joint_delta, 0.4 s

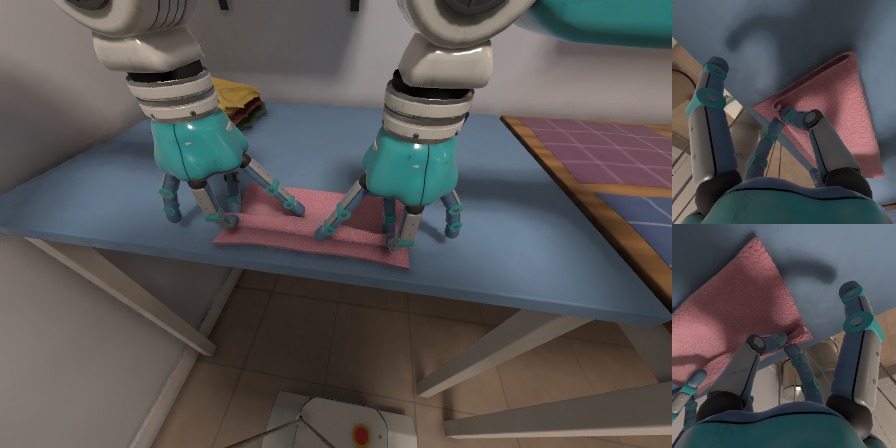R joints 66 22 -73 106 67 -92 -98, 343 -25 830, 1 0 -100, -98 -19 -1, 0, tips 0 -5 123, 75 0 122, 0 9 121, -83 0 119. L joints 77 52 -92 123 74 -70 -80, 347 176 831, 0 -1 -100, 98 20 0, 0, tips 0 5 123, 75 0 122, 0 -8 121, -85 0 118. Torso joints 437. Base. Head 9 46. Camera 156 12 1030, 69 10 -72, 15 -99 0

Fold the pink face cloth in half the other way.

R493498492506491504508499t500524481i500500500m500470476r498500499 L488498498508484499511501t500476482i500500500m500530476r500500500 B500500500
